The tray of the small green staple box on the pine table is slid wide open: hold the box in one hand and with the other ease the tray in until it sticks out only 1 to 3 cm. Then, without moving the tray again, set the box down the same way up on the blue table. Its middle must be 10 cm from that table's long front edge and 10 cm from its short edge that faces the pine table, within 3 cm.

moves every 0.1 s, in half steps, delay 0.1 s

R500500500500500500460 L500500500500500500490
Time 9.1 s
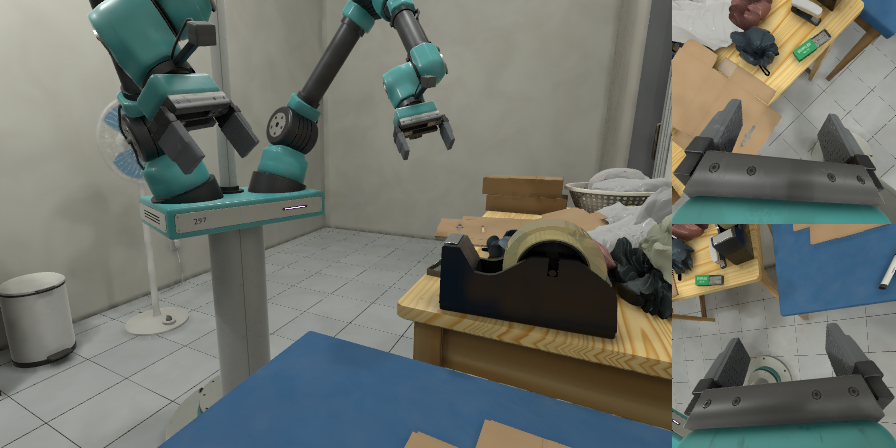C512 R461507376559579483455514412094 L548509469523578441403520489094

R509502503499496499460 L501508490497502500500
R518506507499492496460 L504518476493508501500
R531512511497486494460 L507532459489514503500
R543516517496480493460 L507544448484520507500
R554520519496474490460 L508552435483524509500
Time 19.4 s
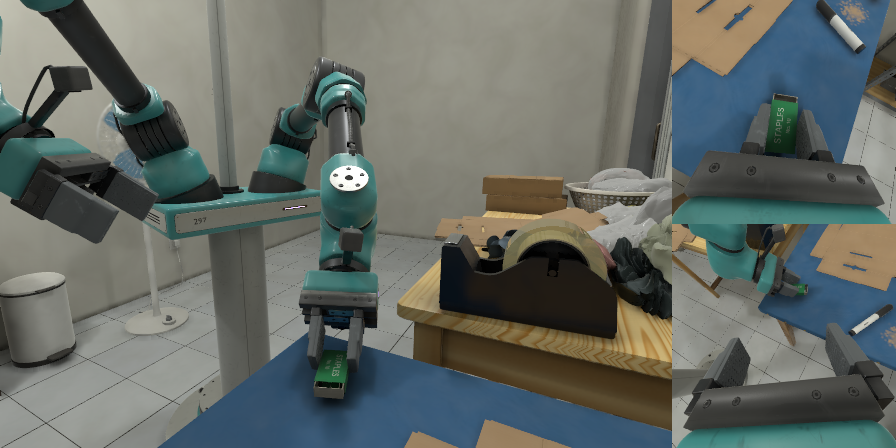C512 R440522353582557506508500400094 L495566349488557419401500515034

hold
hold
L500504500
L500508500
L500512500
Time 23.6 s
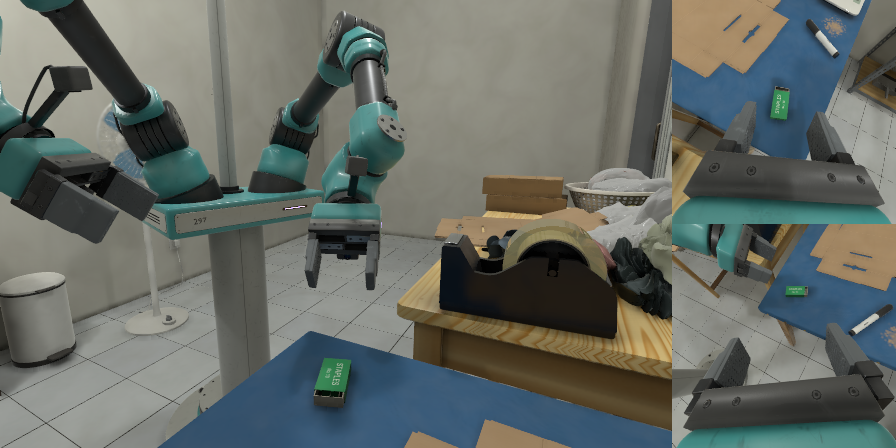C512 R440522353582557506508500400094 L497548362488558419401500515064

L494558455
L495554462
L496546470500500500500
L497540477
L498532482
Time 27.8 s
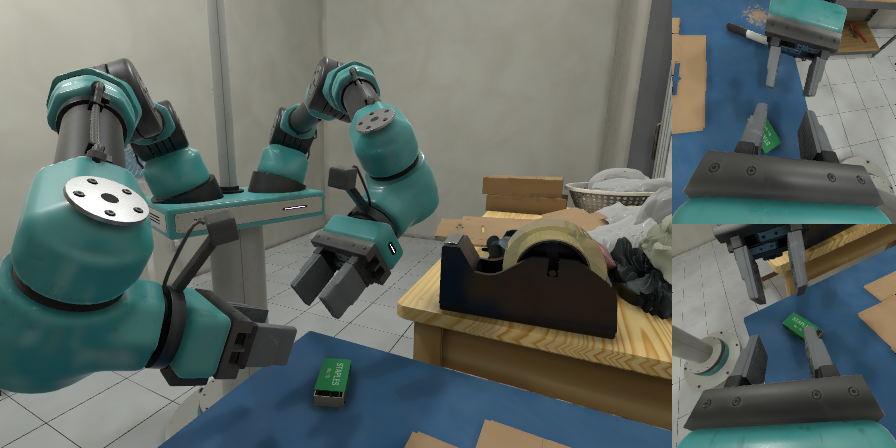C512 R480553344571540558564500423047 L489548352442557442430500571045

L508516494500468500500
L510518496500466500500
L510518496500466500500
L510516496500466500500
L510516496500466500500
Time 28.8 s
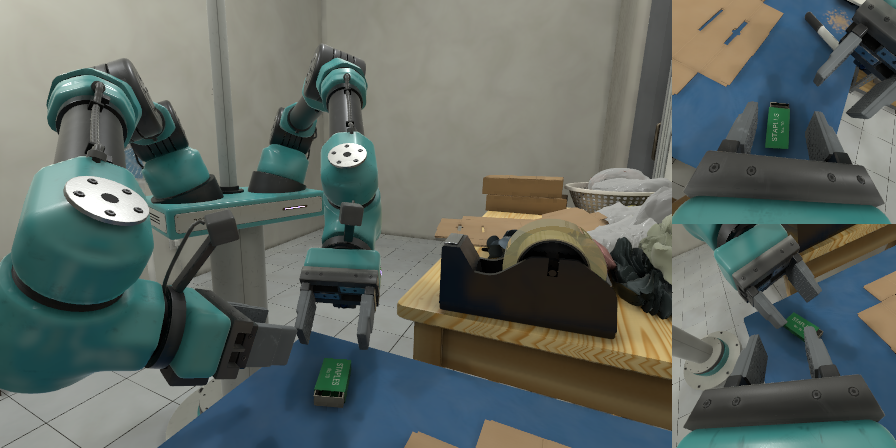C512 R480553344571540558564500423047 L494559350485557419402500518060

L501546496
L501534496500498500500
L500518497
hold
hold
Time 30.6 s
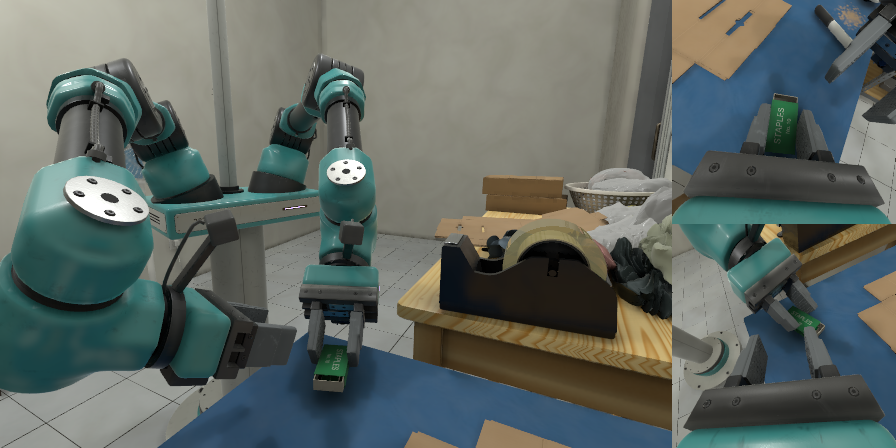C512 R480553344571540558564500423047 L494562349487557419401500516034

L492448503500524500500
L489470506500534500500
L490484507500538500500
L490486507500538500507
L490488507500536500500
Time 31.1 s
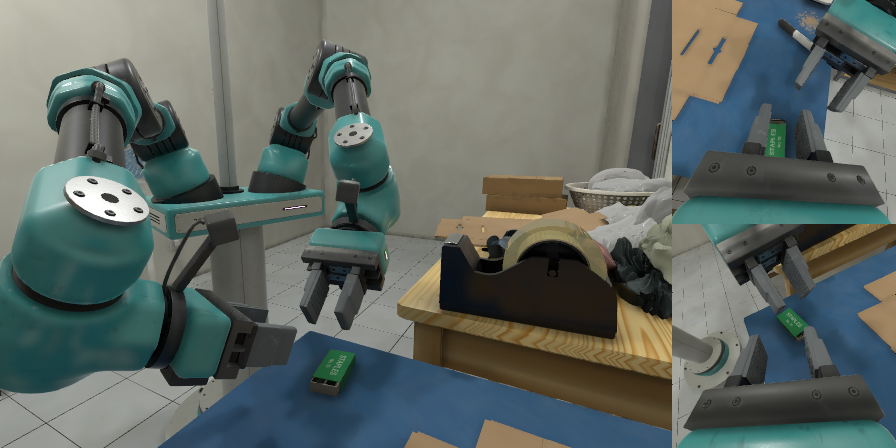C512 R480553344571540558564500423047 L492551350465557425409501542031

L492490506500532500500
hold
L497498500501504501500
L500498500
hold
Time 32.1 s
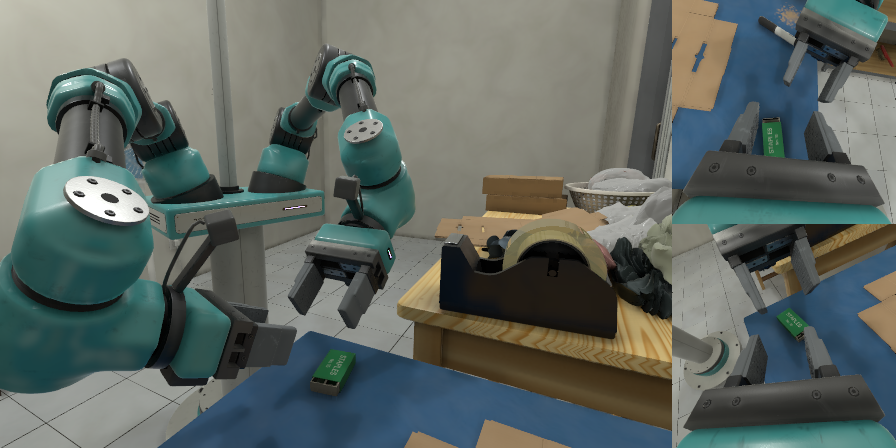C512 R480553344571540558564500423047 L491551351458557429414500551062

L510522507500468500500
L510522507500468500500
L510524507500470500500
L511528508501474499500
L507540504501480499500
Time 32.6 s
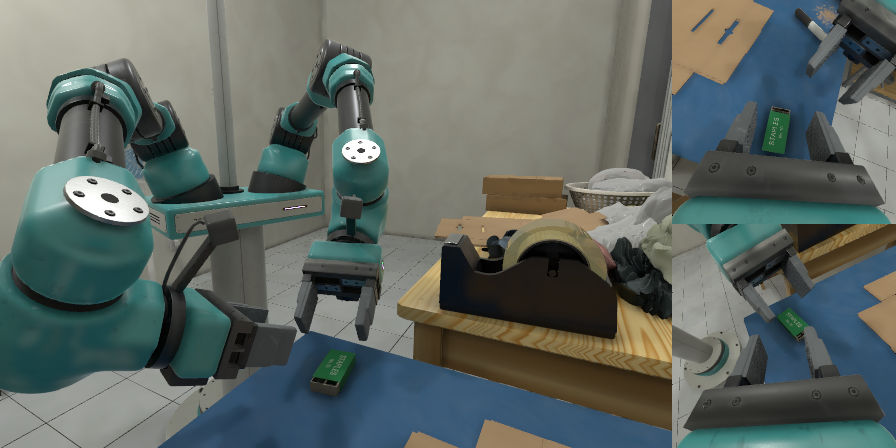C512 R480553344571540558564500423047 L494557353478557421404500527062

L503548500500488500500
L501544499500494500500
L501534499
L500518497
hold
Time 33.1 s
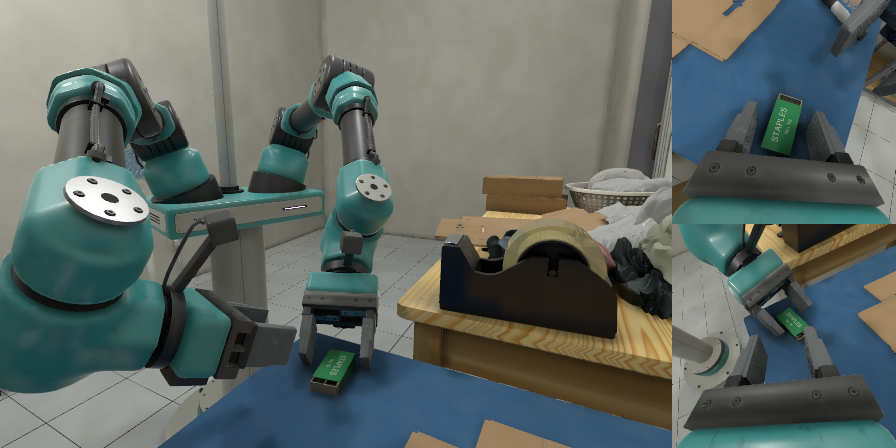C512 R480553344571540558564500423047 L495568353487558419401500516062

hold
hold
L500500500500500500469
hold
hold
hold
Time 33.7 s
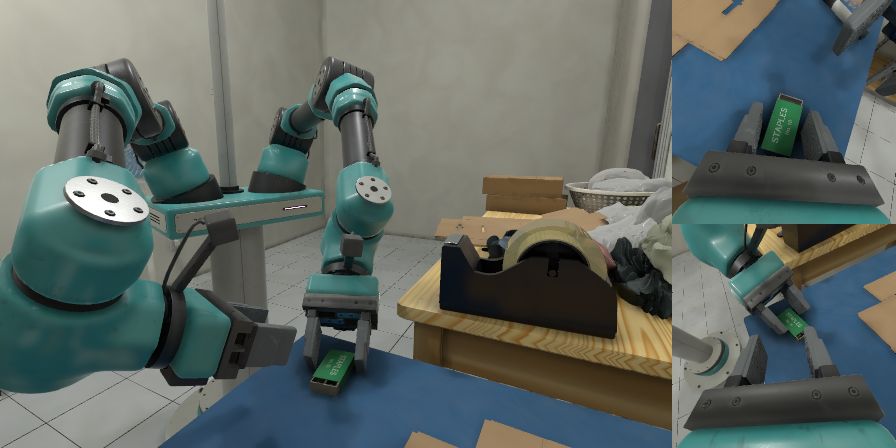C512 R480553344571540558564500423047 L495568353487557419401500516045

hold
hold
hold
hold
L500482500
L500460500500502500500
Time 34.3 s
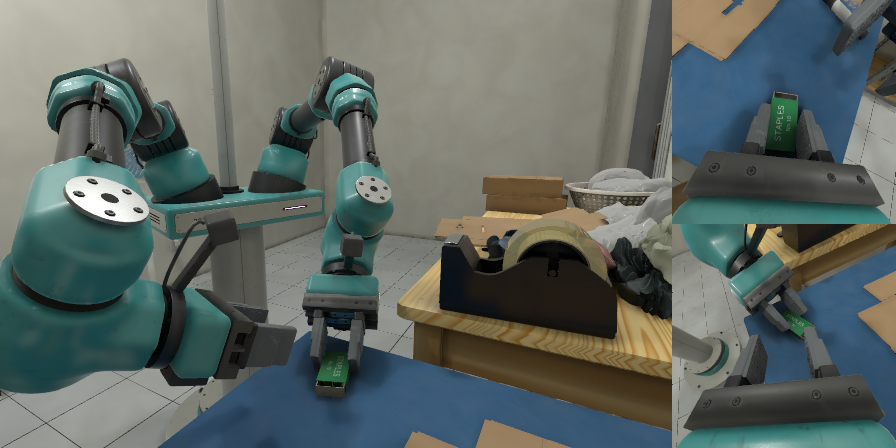C512 R480553344571540558564500423047 L495568353487557419401500516033

L497438500500506500500
L494432500501514501500
L491446497500524500500
L489470497500532500500
L490484499500536500500
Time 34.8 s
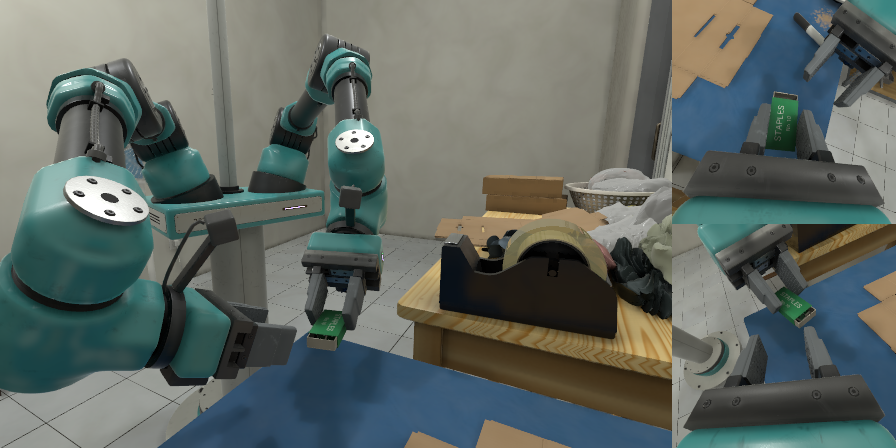C512 R480553344571540558564500423047 L493553353475557422405500530033

L490486499500536500500
L490488499500536500500
L489488500500534500500
L490488499500532500500
L490490499500530500500
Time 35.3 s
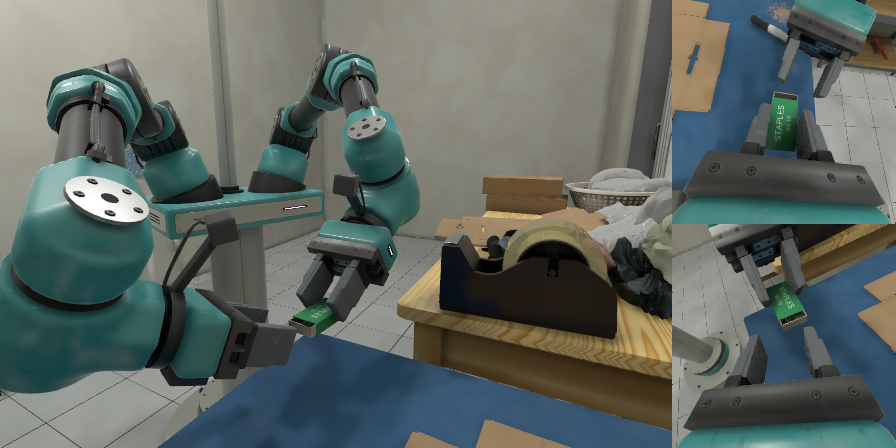C512 R480553344571540558564500423047 L491550353453558433418500558033

L492492500500526500500
L494492500499522501500
L494494500499518501500
L497494500500514500500
hold
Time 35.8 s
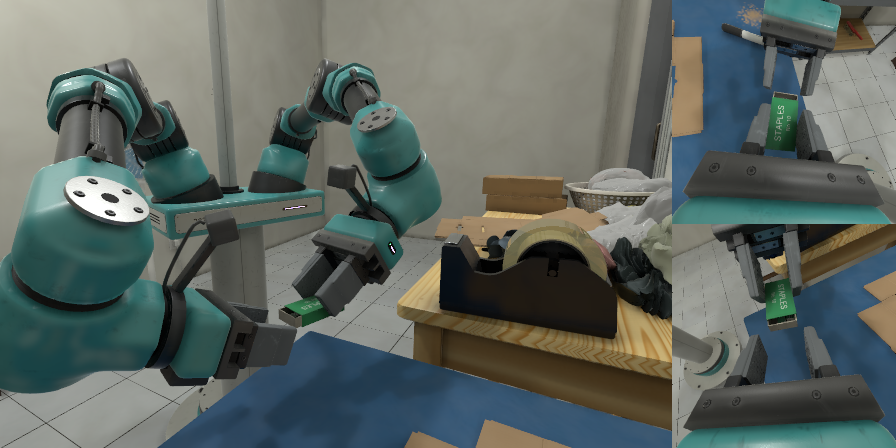C512 R480553344571540558564500423047 L489547353438557447435500576033

hold
hold
R506498503500498500494
R511498506
R514498506500498500500
R511498503500498500500
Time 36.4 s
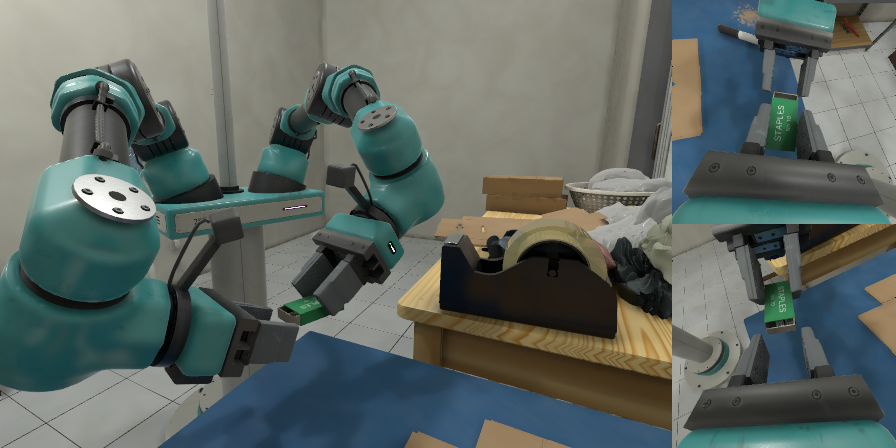C512 R481553345570540559564500423041 L489547353437558448436500577033

R509498503
hold
hold
hold
R500500503
R500500506
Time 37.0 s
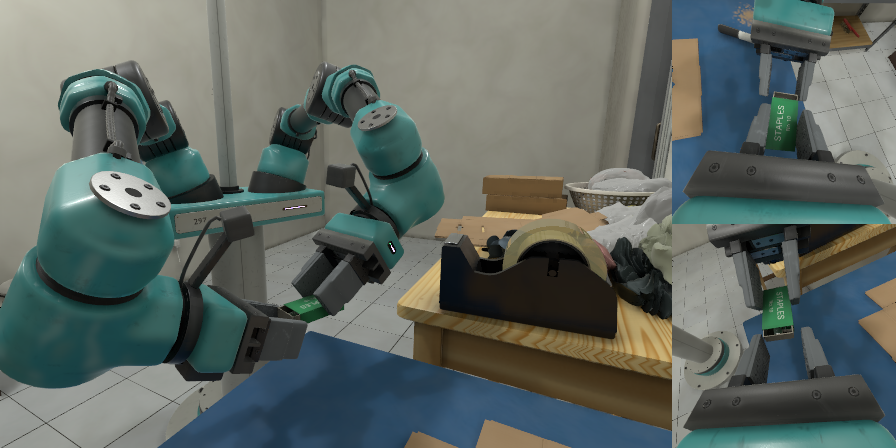C512 R483552345570540559565500424041 L489547353437558448436500577033

hold
hold
hold
R499500501500498500488
hold
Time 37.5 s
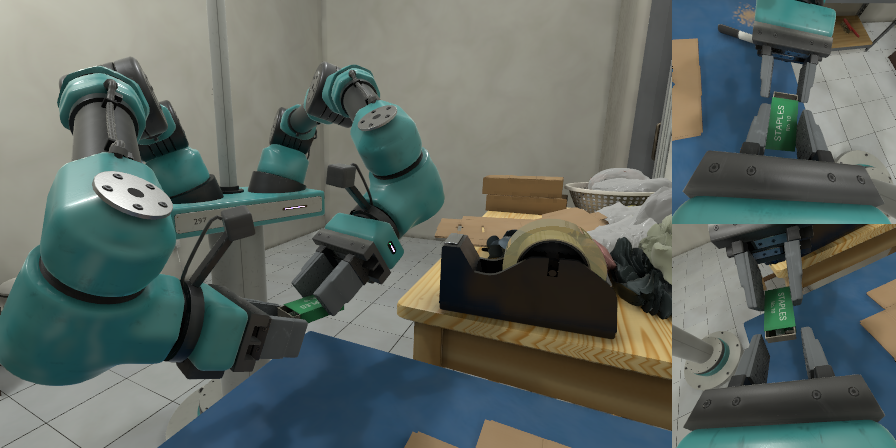C512 R483552346569540560565500424041 L489547353437558448436500577033

R499500501
hold
hold
R496500499
R494500497
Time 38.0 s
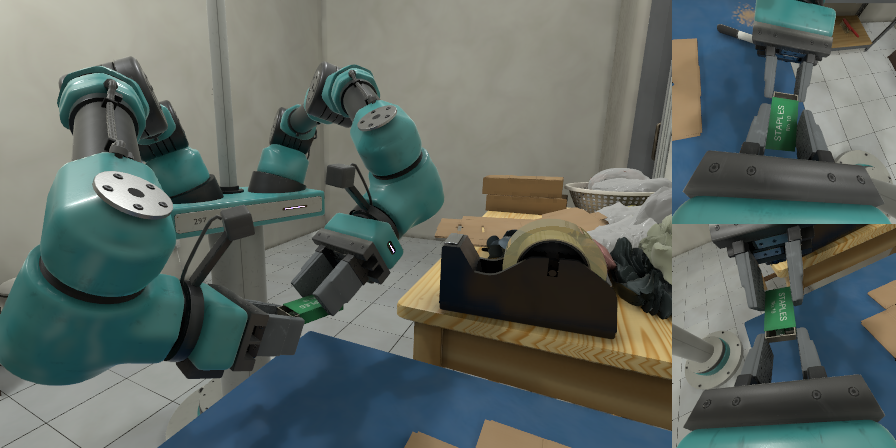C512 R482552346569540560565500424032 L489547353437557448436500577034

R491500494
R490500493
R490500493
R493500496 L500500500500500500500
hold
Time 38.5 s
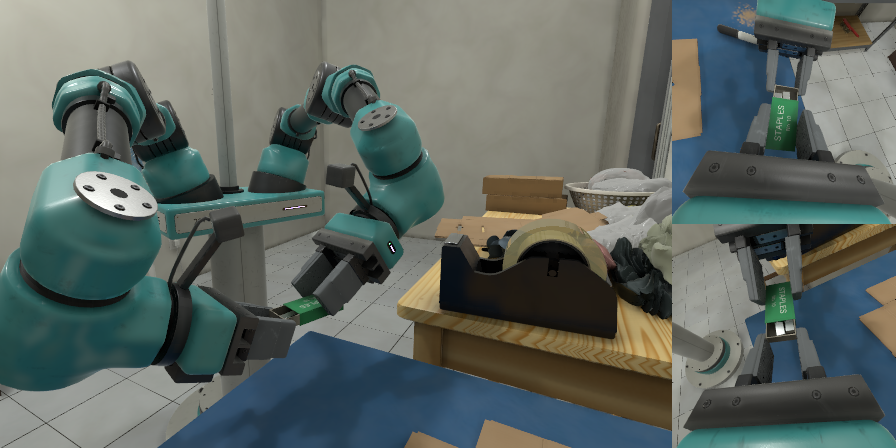C512 R480552345569540560565500424031 L489547353437557448436500577033

hold
hold
R500500500500500500519
hold
hold
hold
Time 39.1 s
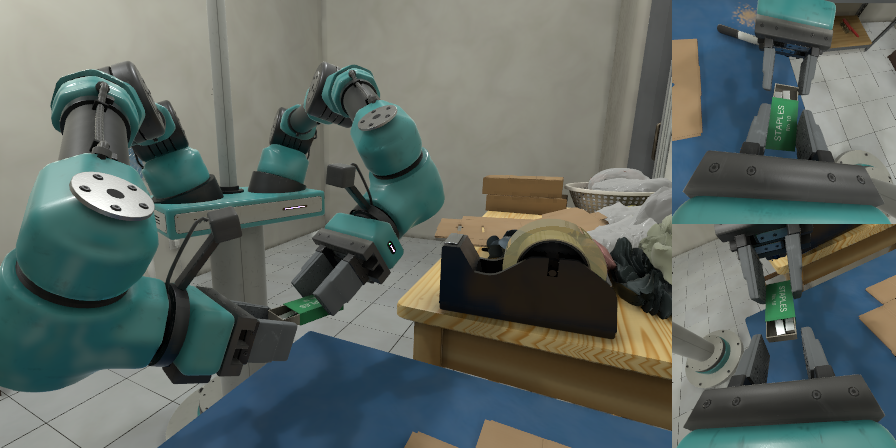C512 R480552345569540560565500424046 L489547353437557448437500577033

hold
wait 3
R479498482500500500540
R454494464499502501540
R435482461497510503540 L501502499500496500500
R429466469497516506534 L503504497500490500500
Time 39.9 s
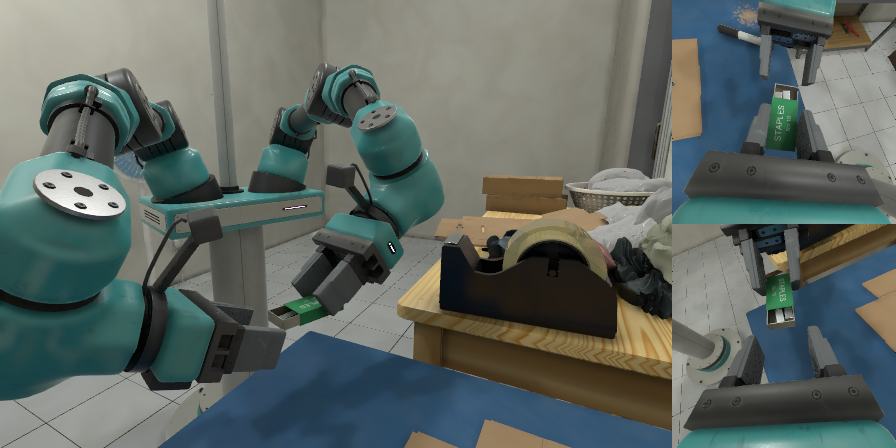C512 R475552340569541559565500424060 L489547353437557448436500577033

R432458484494522509500 L503504497500486500500
R446456503494524509500 L506506497500484500500
R453454513494524509500 L506506497500480500500
R459456513494524511500 L507508496500476500500
R465464510494520509500 L508508494500472500500
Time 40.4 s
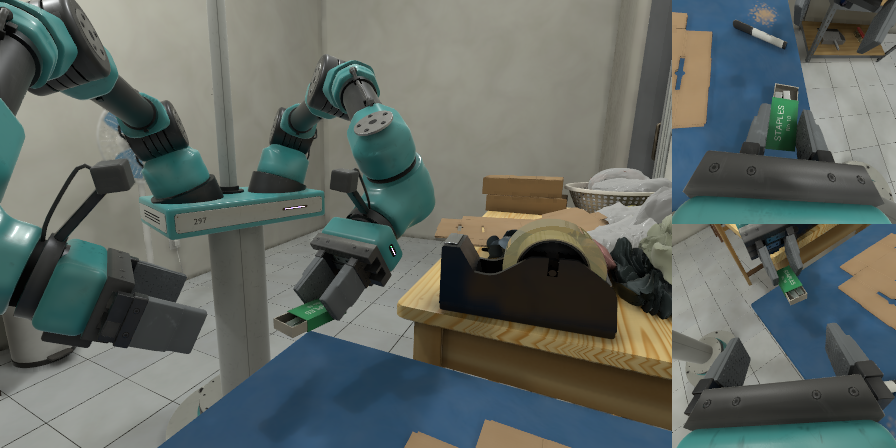C512 R460542337576547544550500413094 L490549352443557441428500569033

R470470507496516507500 L510512493500468500500
R482484504499510504500 L510512493499468499500
L510510496499468499500
R500500500 L510514496501472499500
L510518496500474500500
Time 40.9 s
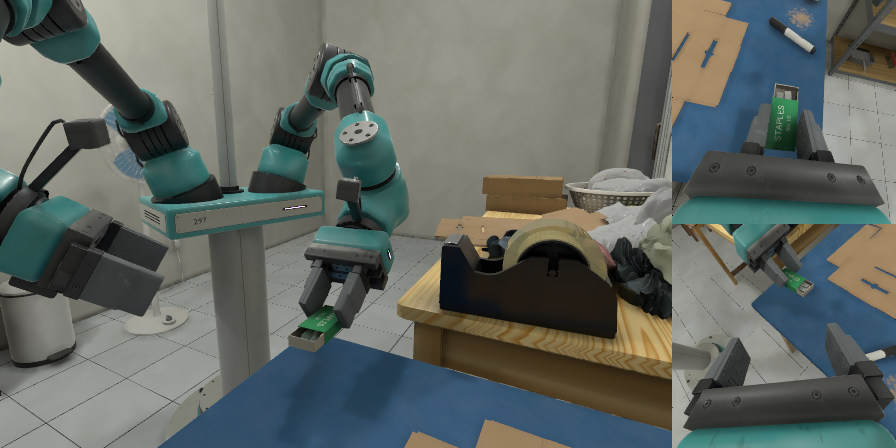C512 R452535340579553531536500407094 L492552350464557426410500544033

L508526497500474500500
L507534499500476500500
L504540499500480500500
L504542499500484500500
L501536499500488500500
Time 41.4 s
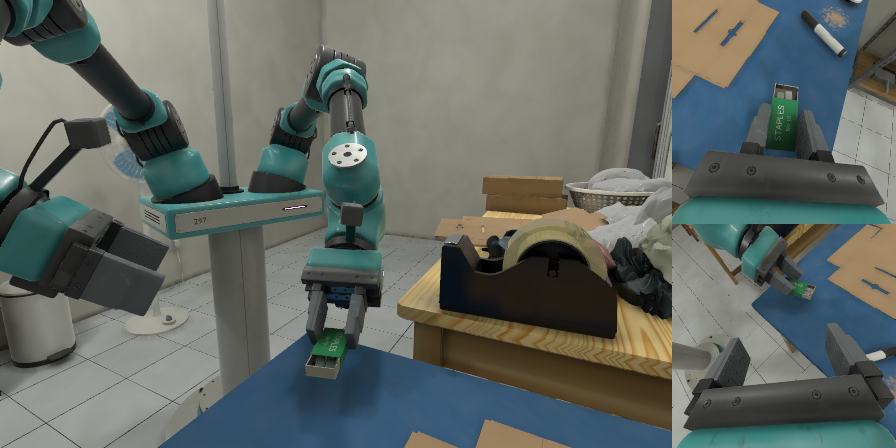C512 R452534340579553531537500407094 L494560350482557420402500522033

L500534500500490500500
L501522499500494500500
hold
hold
L500500500
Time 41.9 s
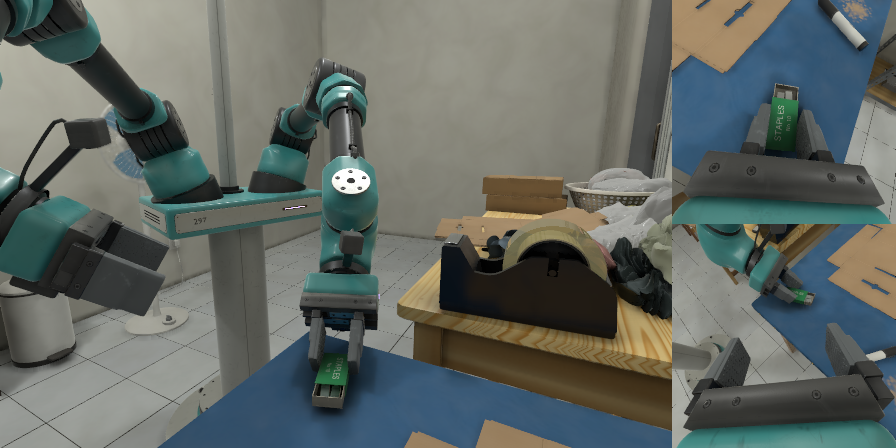C512 R452534340579553531537500407094 L495566349488557419401500515033

L500504500
L500508500
L500510500
L500510500
L500512500
L500500500
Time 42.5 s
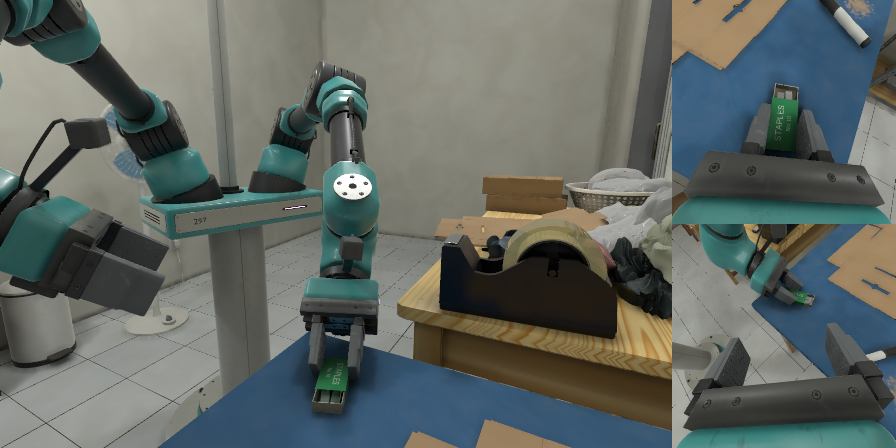C512 R452534340579553531537500407094 L495568349488557419401500515033

hold
hold
hold
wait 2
L500500500500500500540
L500498500500500500540
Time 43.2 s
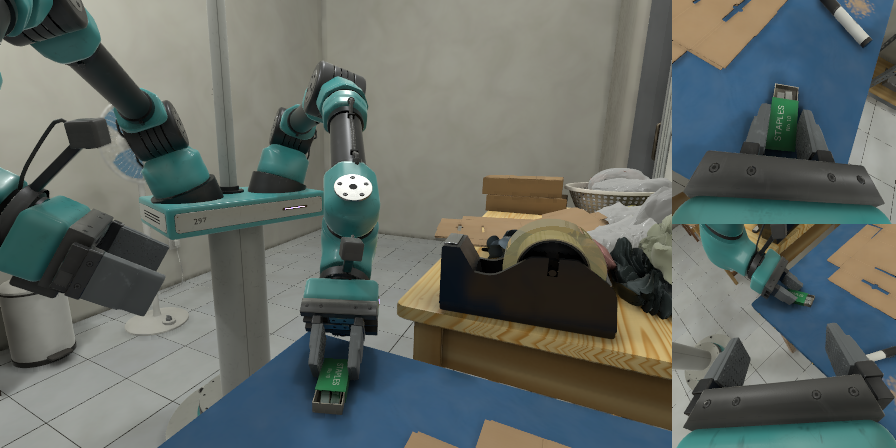C512 R452534340579553531537500407094 L495568349488557419401500515033

L500498500500500500540
L499494501500500500540
L500480508500500500540
L503460517
L506444528
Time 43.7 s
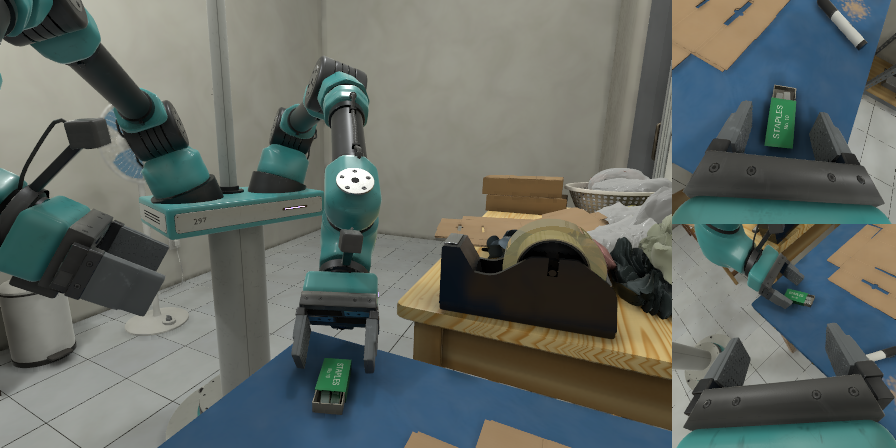C512 R452534340579553531537500407094 L495565351488557419401500515076

L506432540
L509428551
L509430557
L507440552
L505448547
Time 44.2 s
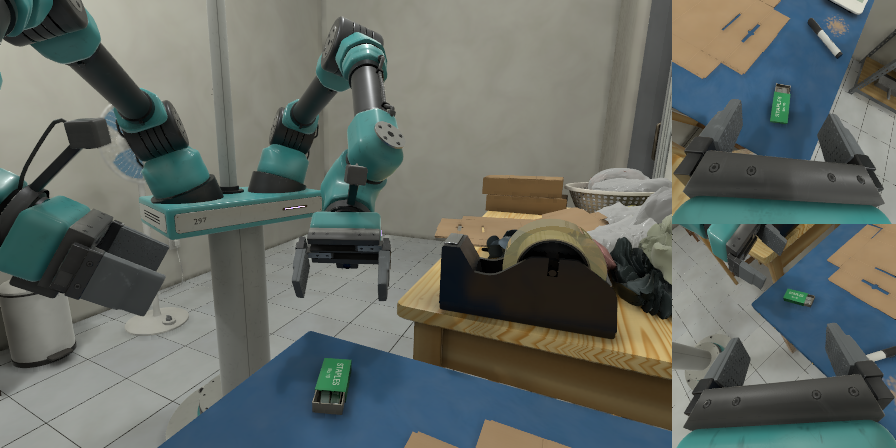C512 R452534340579553531537500407094 L497547363488557419401500514094

L506456540
L504466530
L502484518
hold
hold
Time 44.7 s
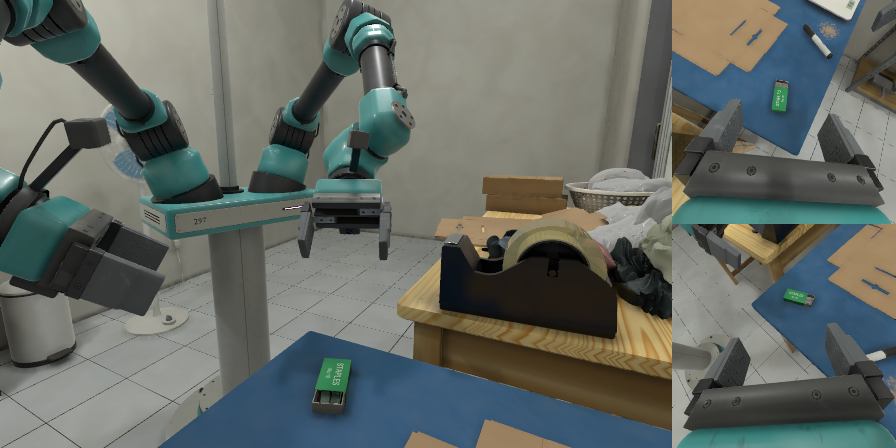C512 R452534340579553531537500407094 L498538371488557419401500515094

hold
hold
hold
hold
hold
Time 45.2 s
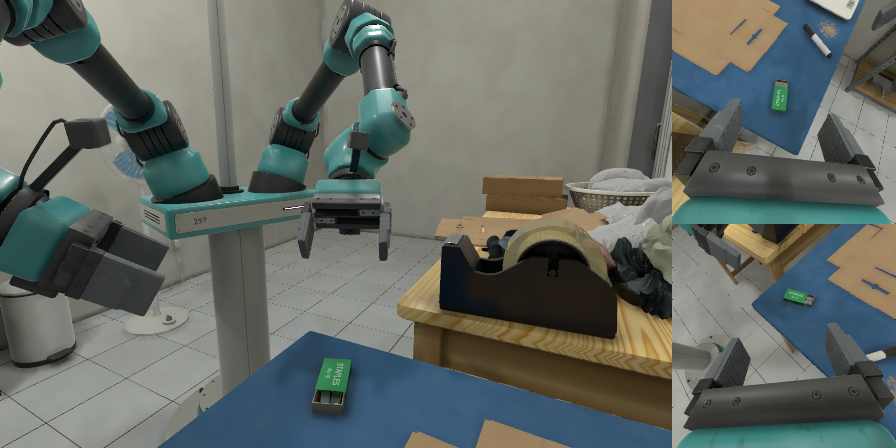C512 R452534340579553531537500407094 L498538370488557419401500515094

hold
hold
hold
hold
hold
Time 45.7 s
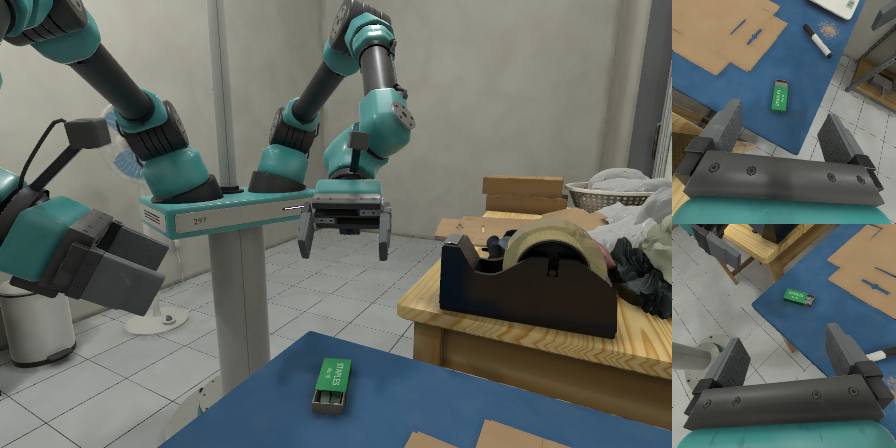C512 R452534340579553531537500407094 L498538370488557419401500515094

done
